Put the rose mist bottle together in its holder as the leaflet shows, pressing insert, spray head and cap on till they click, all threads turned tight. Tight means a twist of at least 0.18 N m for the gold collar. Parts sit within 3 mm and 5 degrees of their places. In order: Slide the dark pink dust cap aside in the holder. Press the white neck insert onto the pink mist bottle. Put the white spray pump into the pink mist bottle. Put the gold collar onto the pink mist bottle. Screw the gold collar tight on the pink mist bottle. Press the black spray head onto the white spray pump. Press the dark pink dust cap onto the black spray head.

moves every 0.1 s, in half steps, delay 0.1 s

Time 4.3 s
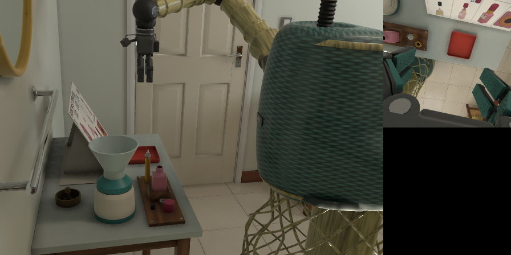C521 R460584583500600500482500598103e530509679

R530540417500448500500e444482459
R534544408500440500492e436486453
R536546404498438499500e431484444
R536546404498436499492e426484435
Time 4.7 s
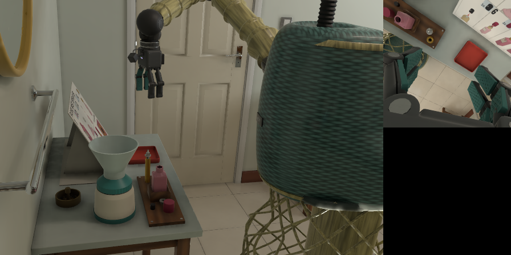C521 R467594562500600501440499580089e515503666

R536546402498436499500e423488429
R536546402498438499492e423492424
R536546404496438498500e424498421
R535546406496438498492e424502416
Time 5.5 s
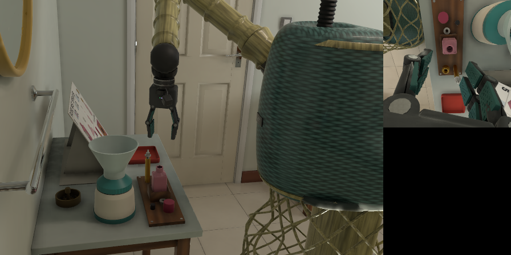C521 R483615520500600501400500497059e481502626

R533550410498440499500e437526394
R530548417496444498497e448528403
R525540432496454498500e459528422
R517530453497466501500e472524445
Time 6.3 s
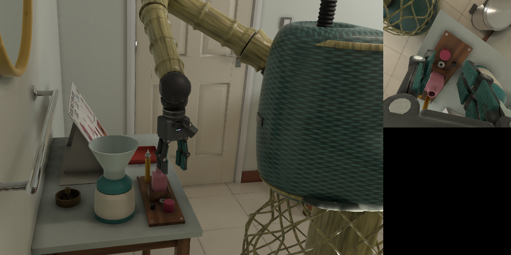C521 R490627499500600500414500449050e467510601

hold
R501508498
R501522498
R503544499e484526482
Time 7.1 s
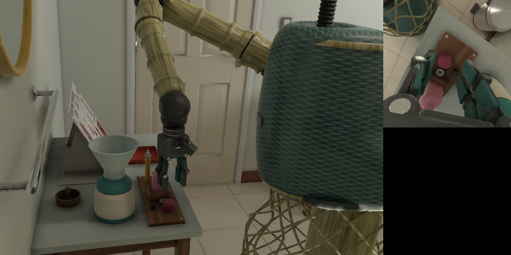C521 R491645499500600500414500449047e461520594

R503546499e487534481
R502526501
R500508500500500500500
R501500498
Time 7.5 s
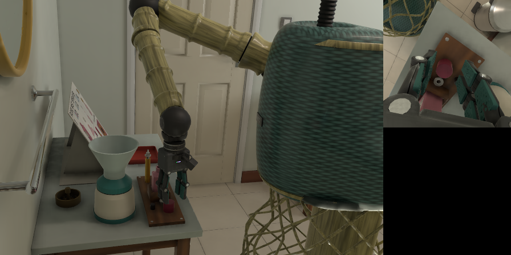C521 R491652499500600500415500448047e459525591

hold
R500500500
R500508500
R500518500
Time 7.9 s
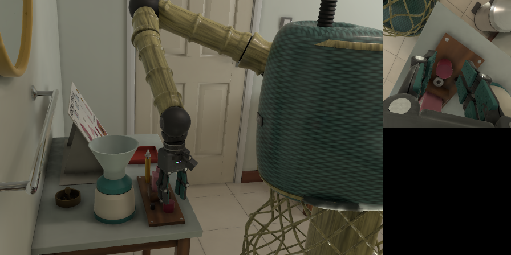C521 R491653499500600500415500448047e459525591

R500530500
R498538499
R500534500e490528493
R502524501
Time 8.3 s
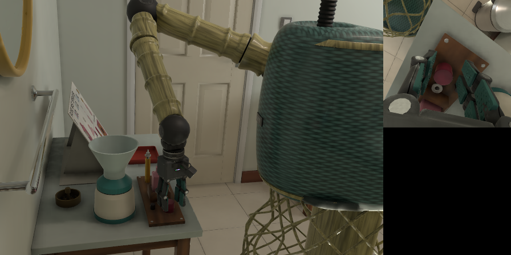C521 R491659498500600500415500448047e458528589

R502514501
hold
R500500500
R500498500500500500460
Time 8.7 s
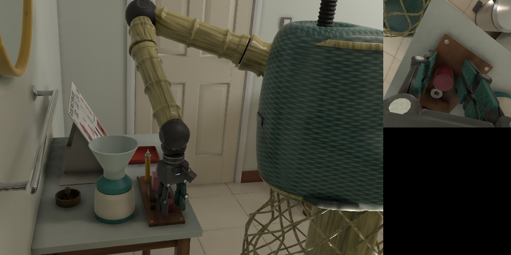C521 R491662499500600500415500448047e457532588

R500500500500500500460
R500500500500500500460
R500500500500500500490
R500500500500500500490
R500500500500500500490
hold
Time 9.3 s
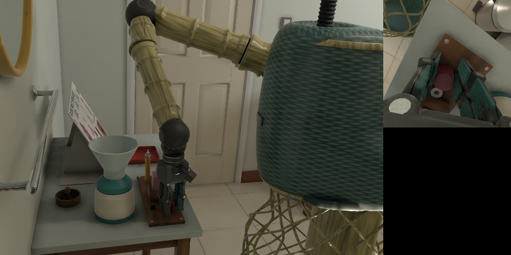C521 R491661499500600500415500448033e457531588

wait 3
R504494491
R507488481
R512490468
R515494458e496504461
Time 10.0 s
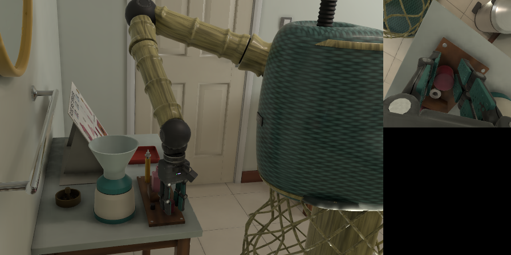C521 R492660495500600500415500448033e457530584

R513496462e497508463
R511500472e497506472
R507504485e498506486
R503508495e497508497
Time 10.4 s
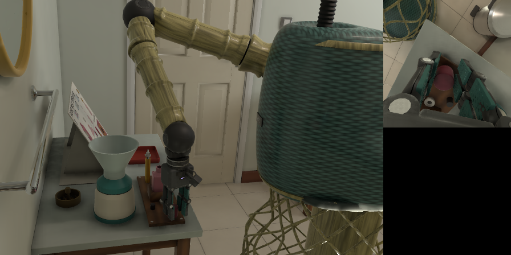C521 R495660489500600500415500448033e456532578

R500510500
R500510500
hold
hold
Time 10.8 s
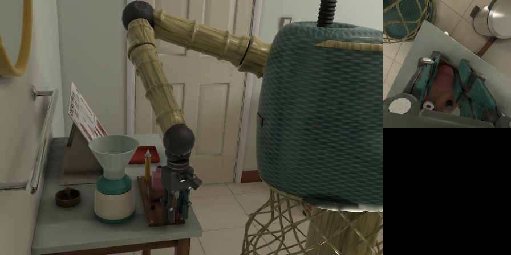C521 R495661489500600500415500448033e456533577

R500502500
hold
R500502500500500500514
hold
hold
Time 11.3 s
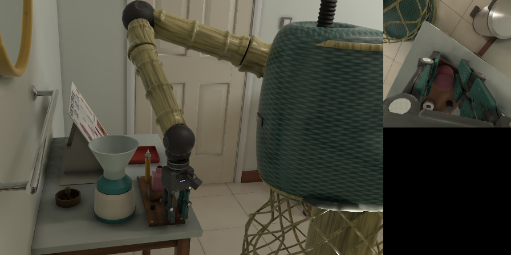C521 R495662489500600500415500448038e456533577

hold
hold
hold
R500484500
R497468505500500500496
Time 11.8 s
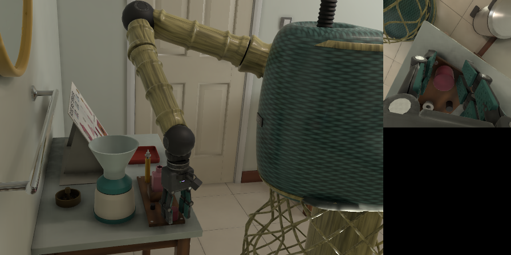C521 R495661489500600500415500448047e456532577

R489456524500504500500e511468543
R479458545500510500490e513470568
R468478564500518500500e514480579
R465502570500520500497e512496583
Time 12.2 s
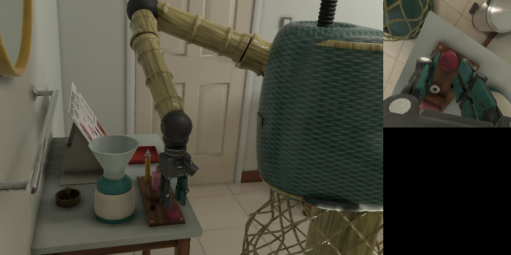C521 R490653498500600500411500455036e459526590

R471508557500518500500e511504567
R482506538502512501500e507502543
R492502518502506501500e503500517
Re501498503
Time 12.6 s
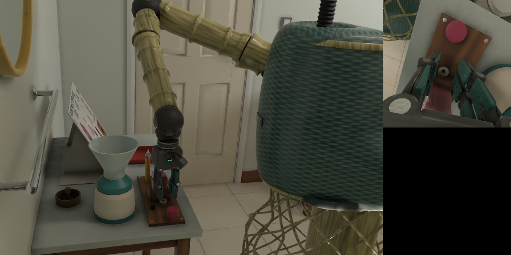C521 R486654507500600500407500463033e460527601

hold
hold
R500510500500504500497
R499522502500508500500
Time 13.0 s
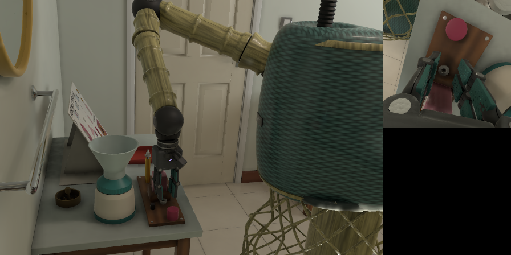C521 R486654507499600500407499464033e460526601

R499534502
R498538499
R501530498e490526493
R500520500
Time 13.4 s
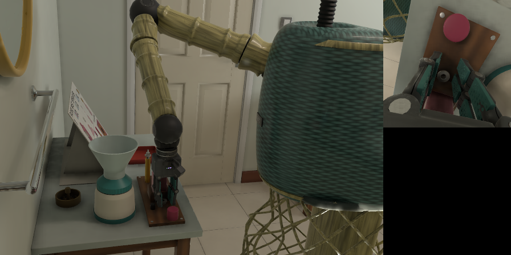C521 R485662507500600500406500467030e458532598

hold
R502502501
hold
R501500498500500500470
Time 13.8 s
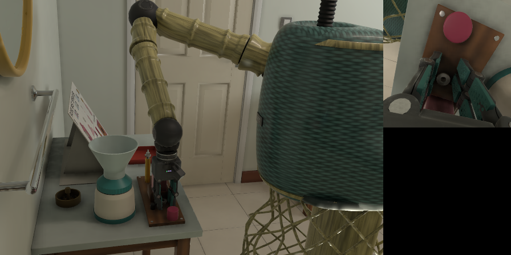C521 R485664507500600500406500467030e458533598

hold
hold
hold
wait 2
R501484498
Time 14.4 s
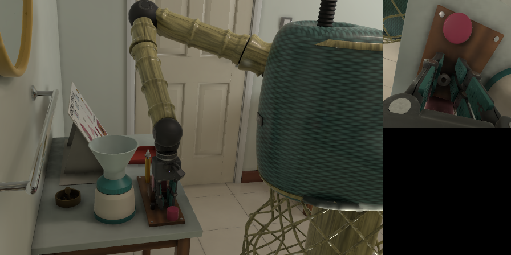C521 R485664507500600500406500467023e458533598

R502466496
R501442498e516460518
R500424500e522448528
R498408504e530438536
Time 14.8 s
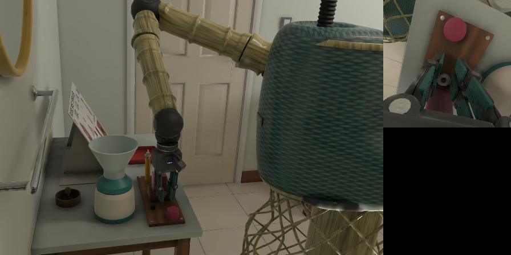C521 R486652507499600500406499467022e461525602

R499406511501496498500e533438542
R497424521501482498500e533454548
R495448529501464498500e527474550
R496468533501448498500e521490549
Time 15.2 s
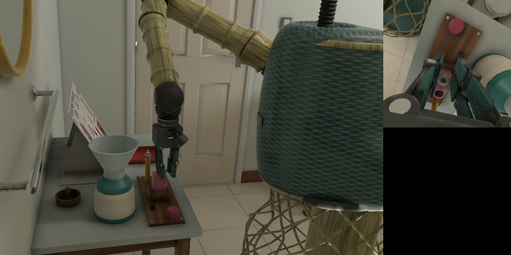C521 R485635511500600500411500454022e468514612

R496480531500440500500e517498545
R496488527500442500500e514502537
R497490525500448500500e513504535
R497494521500460500500e511502529
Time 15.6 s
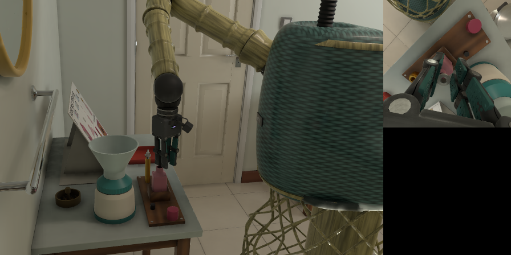C521 R484632517500600500439500421023e472515621

R498498514500472500500e506504516
R499500506e503502508
R502500501502496501500e500502500
Re499500497
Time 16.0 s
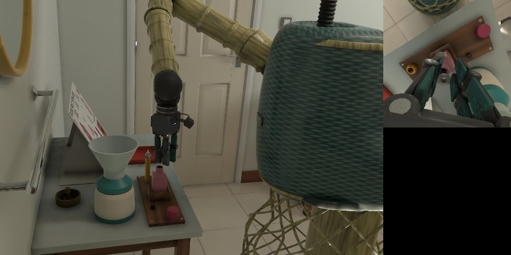C521 R484631520500600500449500414023e472515624

R500500500
R500502500
R502510501
R502518501
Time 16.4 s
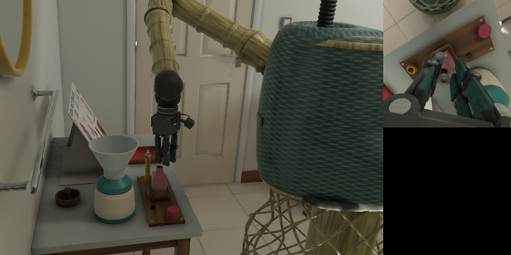C521 R484632520499600500449500414023e472515623

R502522501
R500522500
R500518500
R500514500
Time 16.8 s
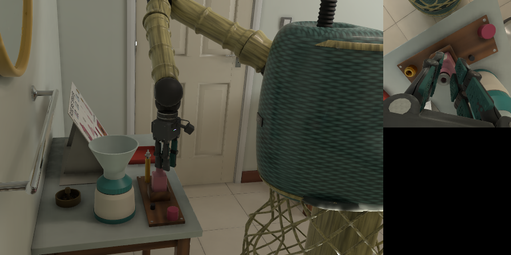C521 R484637520499600500449500414023e470517622

hold
hold
hold
R501500498500500500510
R501500498500500500508
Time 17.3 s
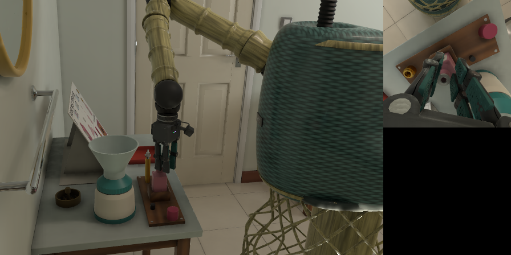C521 R484638520499600500449500414023e470518621

hold
hold
R497498501
R482490509e507504523
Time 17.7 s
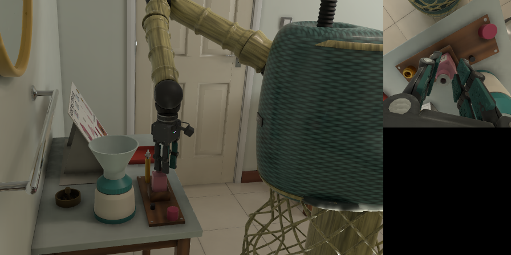C521 R484638520499600500449500414031e470518621

R469484519e514502535
R477488516e512498526
Re504500506
hold
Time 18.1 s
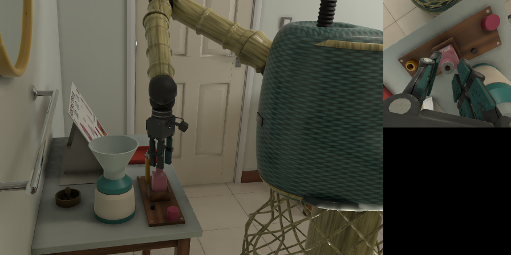C521 R480636523499600500449500414031e472518626

R499500497500500500469
R500500500
hold
hold
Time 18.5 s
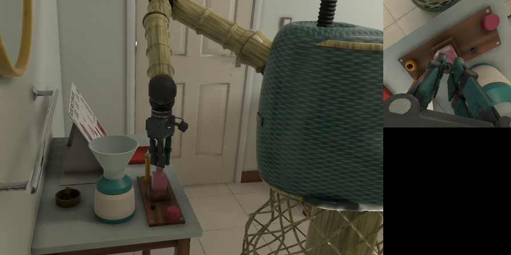C521 R480636523500600500449500414000e472518626

R501500498
R501506498
R500512500
R500516500
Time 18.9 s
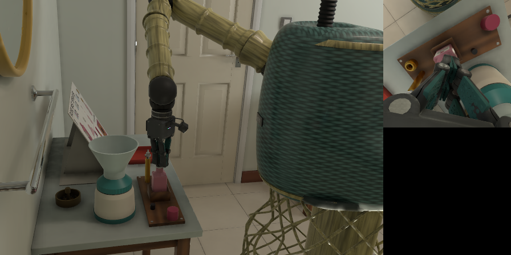C521 R480637523499600500449500414000e472518626

R500516500
R500516500
R500518500
hold
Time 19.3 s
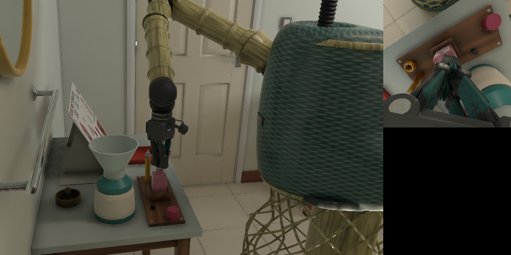C521 R480638523499600500449500414000e471519625

hold
R500504500
R500492500501500498525
R500482500
R501476498
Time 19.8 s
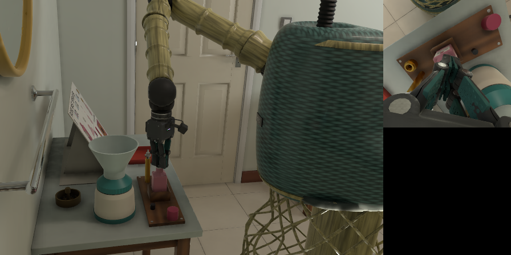C521 R479637523500600500449500414008e472518625

R501484498
hold
R500500500
hold
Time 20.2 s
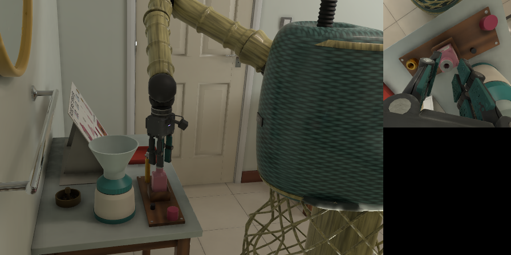C521 R480634522500600500449500414031e473516626

hold
hold
hold
R496492509500496500500e507504519
R491484524500490500497
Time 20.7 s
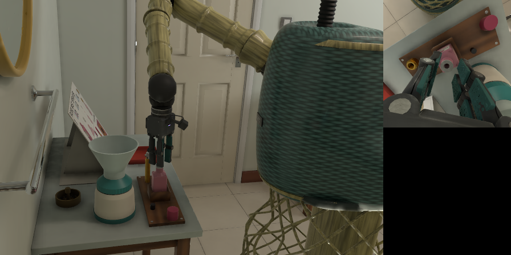C521 R480634523500600500450500414031e474517627

R483484547500484500500
R475488563500478500497e538508575
R472494571500476500500e542518581
R472498571500476500500e544516576
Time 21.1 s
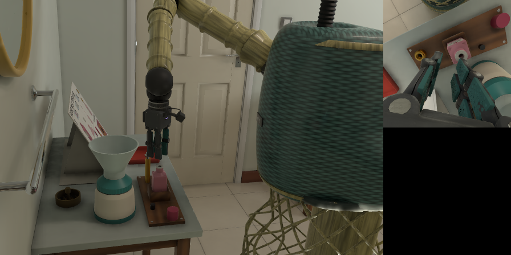C521 R475631534500600500462500408027e481518643

R478498556500480500500e537512557
R488498536500488500500e525506536
R492500516502494501500e510504516
hold
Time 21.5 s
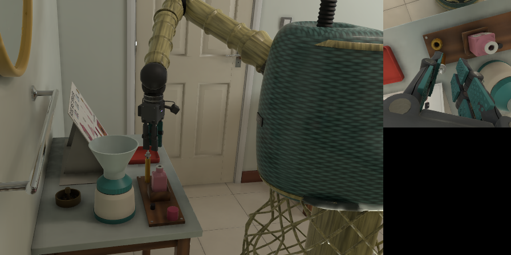C521 R471630545500600499473499404027e487520652

hold
hold
R501508503
R498518504
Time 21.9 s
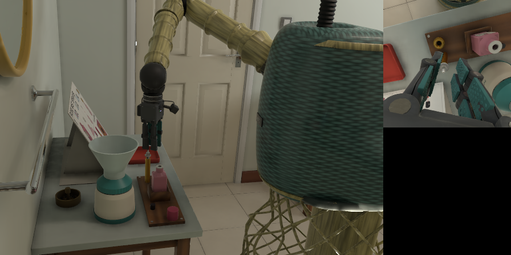C521 R471631545500600500474500403027e487521652

R499528502
R500530500
R500524500
R500516500
